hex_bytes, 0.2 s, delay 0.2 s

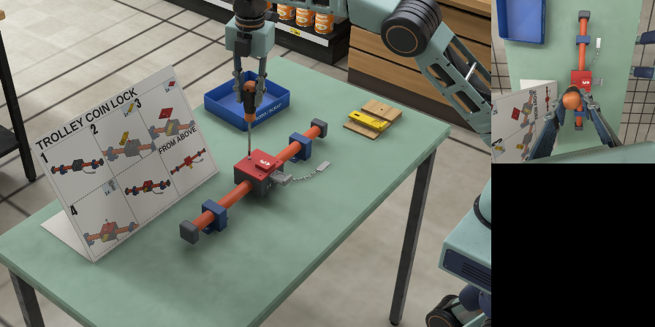R 4 905 1371, -1 100 0, 92 1 -39, 31. Base. Camera 2025, 0 63 78, 100 1 0

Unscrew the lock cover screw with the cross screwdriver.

80880E8117FA814BE8D7E800800800
